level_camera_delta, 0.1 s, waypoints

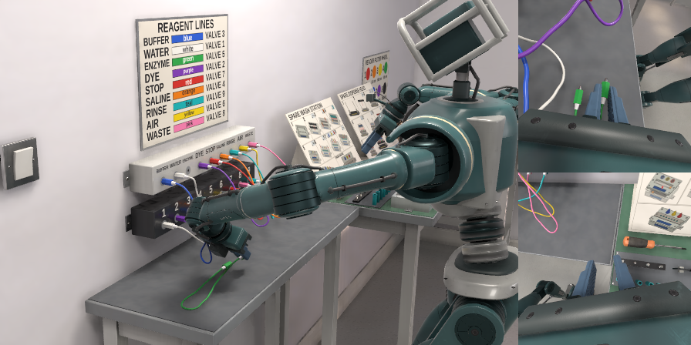R 335 474 2022, -56 82 7, 12 0 99, 31. L -35 617 1507, 41 69 60, 82 1 -57, 12. Base. Camera 1516, 0 26 96, 100 -1 0

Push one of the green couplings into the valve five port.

R500500500 L508414489500500500488 B500500500
